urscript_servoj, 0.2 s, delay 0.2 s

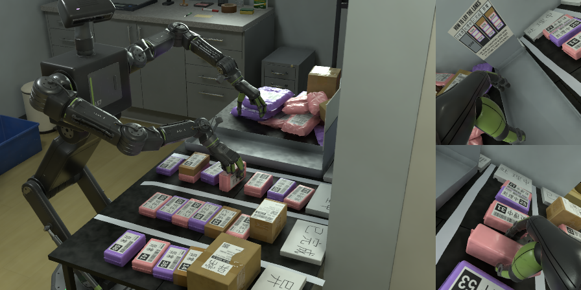R joints 61 -15 -89 58 23 -66 91, 508 214 53, 4 21 -98, 100 -3 3, 42, tips 15 17 125, 24 74 126, 6 74 125, -10 40 66, -21 39 60. L joints 29 96 -45 108 68 -35 33, 440 485 183, 8 1 -100, -99 -8 -8, 85, tips 15 3 124, 24 -96 125, 6 -97 125, -10 -40 66, -22 -39 59. Torso joints 413. Base. Camera 1403 -1342 1073, -47 76 -45, 86 52 -2
servoj([1.0584, -0.2705, -1.5480, 1.0085, 0.3943, -1.1593, 1.5954]) # right
rq_move(144) # right
set_thumb([0.015, 0.017, 0.125]) # right
set_index([0.024, 0.074, 0.126]) # right
set_middle([0.006, 0.074, 0.125]) # right
set_ring([-0.010, 0.040, 0.066]) # right
set_little([-0.021, 0.039, 0.060]) # right
servoj([0.5116, 1.6828, -0.7932, 1.8927, 1.1806, -0.6196, 0.5804]) # left
rq_move(30) # left
set_thumb([0.015, 0.003, 0.124]) # left
set_index([0.024, -0.096, 0.125]) # left
set_middle([0.006, -0.097, 0.125]) # left
set_ring([-0.010, -0.040, 0.066]) # left
set_little([-0.022, -0.039, 0.059]) # left
set_torso([0.413])
set_base([0.000, 0.000, 0.0000])

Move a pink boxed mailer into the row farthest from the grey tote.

rq_move(196) # right
set_thumb([0.015, 0.026, 0.124]) # right
set_index([0.024, 0.068, 0.125]) # right
set_middle([0.006, 0.068, 0.124]) # right
set_ring([-0.010, 0.040, 0.065]) # right
rq_move(31) # left
set_index([0.024, -0.097, 0.125]) # left
set_little([-0.021, -0.039, 0.059]) # left
